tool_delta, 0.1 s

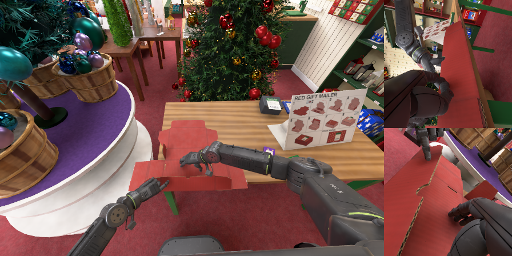R -5 675 328, -2 100 2, -97 -3 26, 81, tips 14 -10 102, 18 89 104, 3 91 105, -10 90 102, -24 87 86. L -156 645 234, 2 75 67, -91 29 -30, 0, tips 27 -65 80, 22 -89 103, 4 -34 54, -9 -32 49, -19 -32 46. Base. Head -3 49. Camera 687, 0 75 66, 100 0 0

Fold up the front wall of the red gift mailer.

R502497509502501500492t500504501i500500500m503489503r500500500l500501500 L488545485491518499500t500500500i500505501m500501499r500500500l500500500 B500500500
